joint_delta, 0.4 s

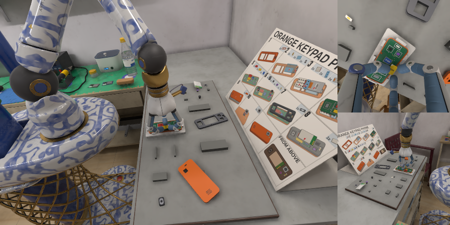R joints -34 35 -57 129 48 41 38, 401 -84 39, 1 0 -100, -10 -100 0, 18, tips 0 -17 132, 15 9 132, -15 8 132. Torso joints 456. Base. Camera 373 -513 453, 8 77 -63, 97 -21 -12

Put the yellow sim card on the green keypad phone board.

R478492499537517481527497t500501499i498499499m501499499 B500500500
